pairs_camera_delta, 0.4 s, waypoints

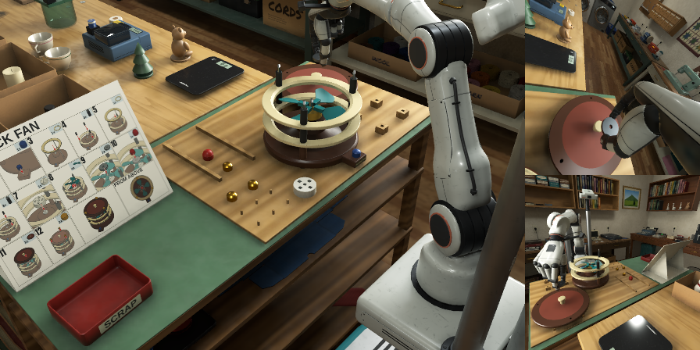R 172 -358 1643, 3 79 61, -20 -60 78, 25, tips 21 34 176, 22 97 178, 9 64 89, -15 61 80, -31 59 72. Base. Camera 883, -3 -78 -62

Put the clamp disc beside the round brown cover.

position x=+3 y=+1 z=+21 rotation rx=+1.1 ry=+0.0 rz=+0.2 grip=-15 thumb thumb_x=+1 thumb_y=+8 thumb_z=-2 index index_x=+1 index_y=-8 index_z=-1 middle middle_x=+0 middle_y=+0 middle_z=+0 ring ring_x=+0 ring_y=+1 ring_z=+0 little little_x=+1 little_y=+0 little_z=+0 | base forward=+0 left=+0 turn_left=+0.0
